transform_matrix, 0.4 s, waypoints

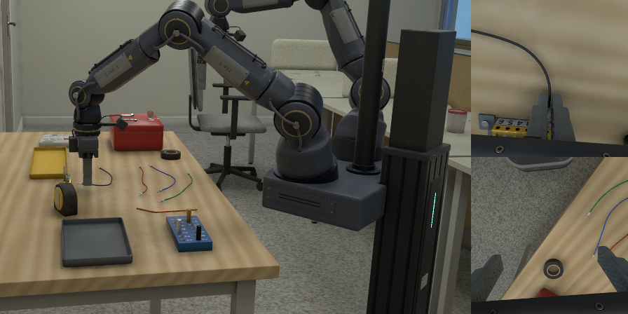R 445 24 1053, 0 0 -100, 0 100 0, 110. L 526 439 830, 0 0 -100, -78 63 0, 4. Camera -678 1530 1309, 55 -80 -24, -82 -58 5
right matrix: -1.000 -0.001 -0.002 0.445 -0.001 1.000 -0.001 0.024 0.002 -0.001 -1.000 1.053; gripper: 0.110
left matrix: -0.629 -0.777 0.001 0.526 -0.777 0.629 -0.002 0.439 0.001 -0.002 -1.000 0.830; gripper: 0.004

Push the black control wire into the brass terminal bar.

right matrix: -1.000 -0.001 -0.001 0.445 -0.001 1.000 0.000 0.024 0.001 0.000 -1.000 1.053
left matrix: -0.632 -0.775 0.001 0.527 -0.775 0.632 -0.002 0.441 0.001 -0.002 -1.000 0.830; gripper: 0.000
